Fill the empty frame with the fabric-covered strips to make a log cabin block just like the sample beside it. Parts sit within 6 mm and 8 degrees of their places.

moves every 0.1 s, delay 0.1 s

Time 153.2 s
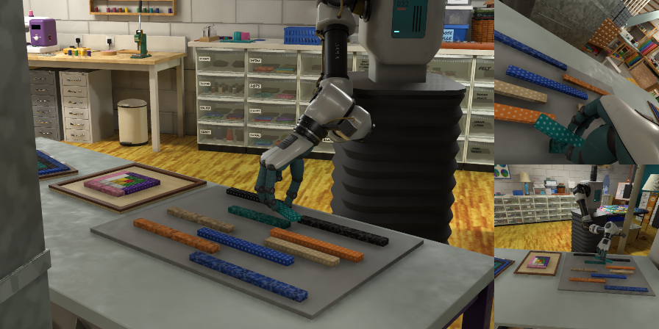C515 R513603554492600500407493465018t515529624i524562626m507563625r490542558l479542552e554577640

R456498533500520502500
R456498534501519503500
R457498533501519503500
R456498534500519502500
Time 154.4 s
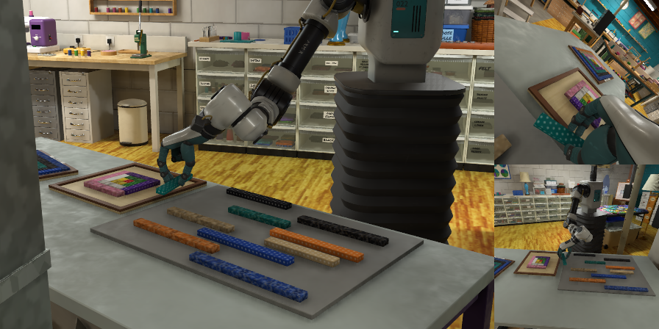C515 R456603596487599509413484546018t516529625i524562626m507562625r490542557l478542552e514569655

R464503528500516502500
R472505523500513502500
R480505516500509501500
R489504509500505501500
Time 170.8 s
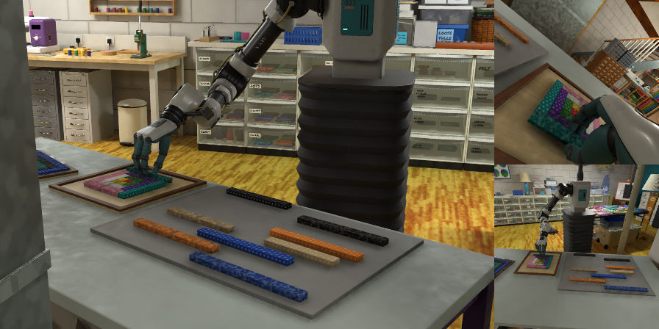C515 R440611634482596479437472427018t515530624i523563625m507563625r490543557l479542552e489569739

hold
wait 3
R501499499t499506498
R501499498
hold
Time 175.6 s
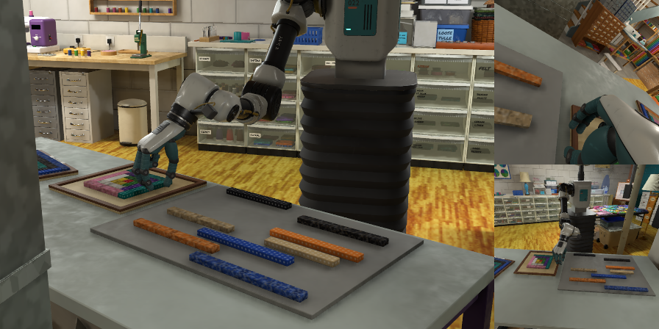C515 R458604578498600499414498449026t514526624i524567626m507567625r490541566l479539560e517572658

B533533570
B534533572
B532531570
B529528564
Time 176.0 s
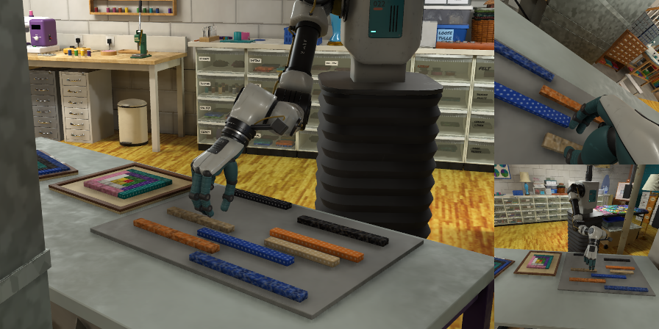C515 R497604537498600499426498433026t514526624i524567626m507567625r490541566l479539560e538572629

B524523552
B517517537
B509509520
hold
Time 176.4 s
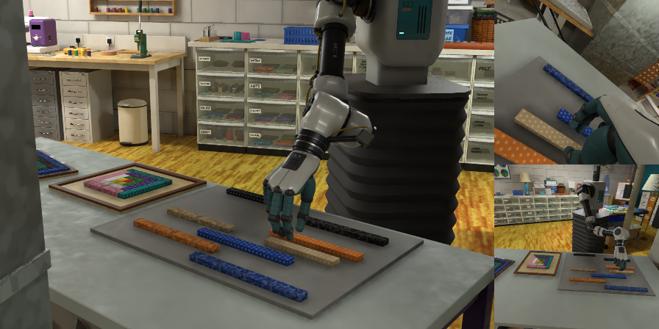C515 R527605516498600499436498423026t514526624i524567626m507567625r490541566l479539560e551572615

hold
hold
hold
hold
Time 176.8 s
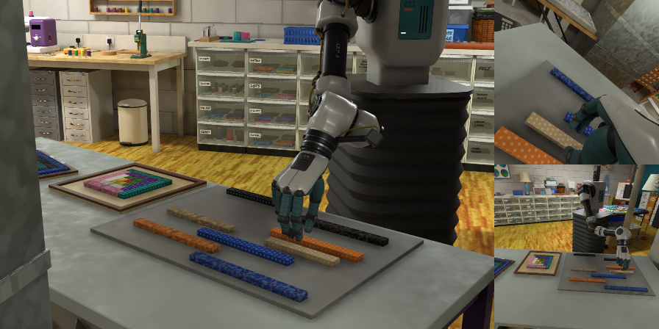C515 R526604517498600498436498423026t514526624i524567626m507567625r490541566l479539560e551572615

hold
hold
hold
hold
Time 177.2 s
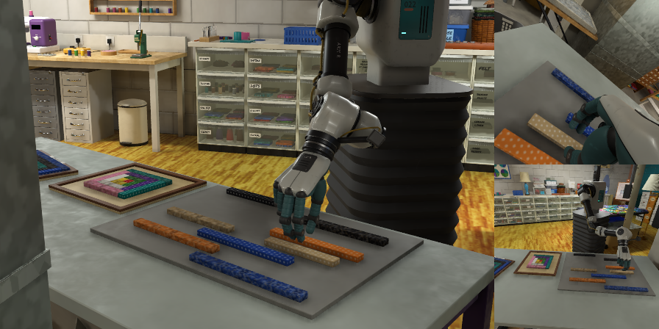C515 R527604516498600499436498423026t514526624i524567626m507567625r490541566l479539560e552572615

R499503500
R498509499
R498512500
R499511501
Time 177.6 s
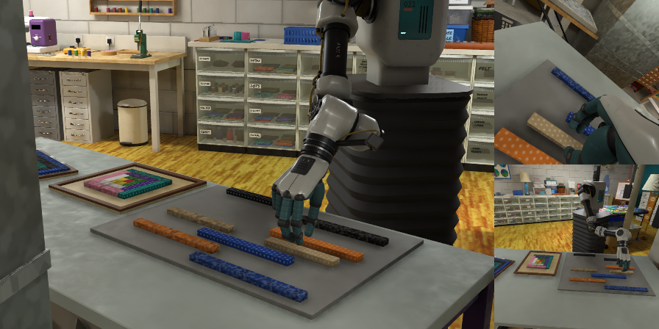C515 R526607516498600499436498423026t514526624i524567626m507567625r490541566l479539560e551572615

R501509501
R501506501
R501503502
hold
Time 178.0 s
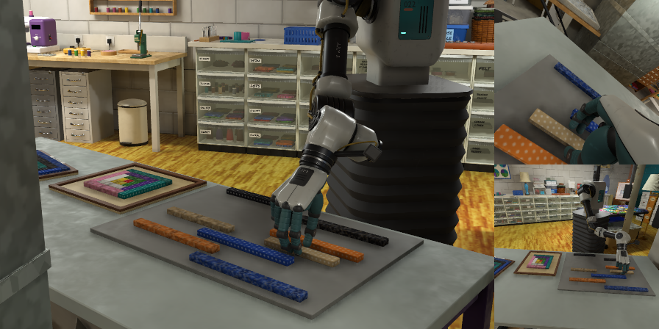C515 R526611516498600499436498423026t514526624i524567626m507567625r490541566l479539560e552572616

R501498501
hold
Rt501504500i500494500m500495500
hold
Rt500504500i500494500m500495500
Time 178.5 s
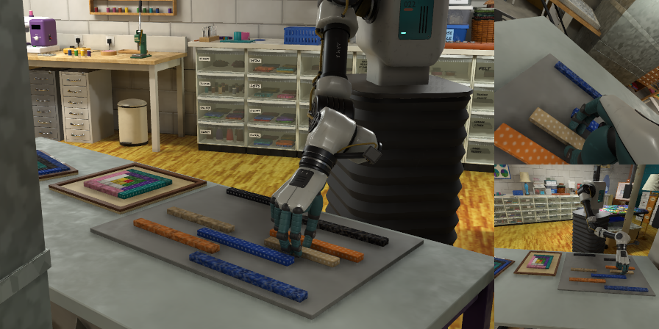C515 R526612516498600498436498423020t515528624i524563626m507564625r490541566l479539560e552572616

Rt500499500i500499499m500495500
Rt500502499i500497499m499499499
Rt501507498i499496498m499498498r500500498l500500498
Rt501509498i499496499r500500497
R501494501l501500497
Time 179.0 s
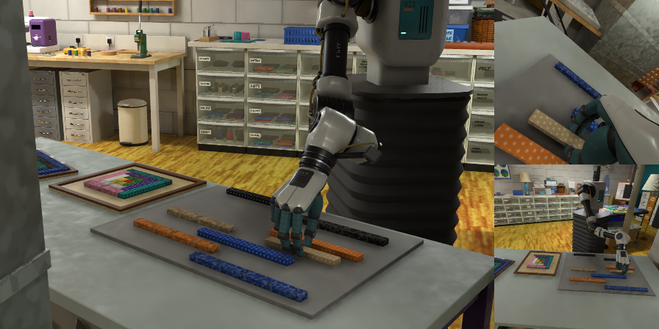C515 R526612516498600498436498423019t515528624i524561625m506562625r490541565l479539559e552572616

R501490501r500500497
R500485501t501506499r500500497l501501497
R499484502500501500500
R495485505500503499500r500500497l500500498
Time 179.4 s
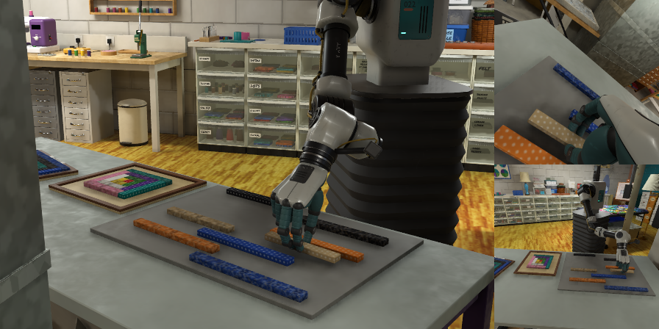C515 R526608516498600498436498423018t515529624i524562625m506563625r490540561l479540555e551572615

R489488510500506499500l500500498
R480491517500510499500
R473492523501514498500r500501499l500501499
R467494527501517498500
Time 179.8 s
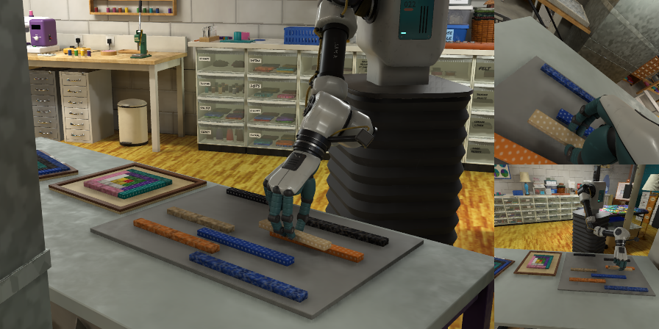C515 R520604521500600499428499430018t515529624i523562625m506563625r490540559l479540553e546573618

R463496530501518498500
R463498531501519497500r499501499l500501499
R462497531501519497500
R462497530501519498500
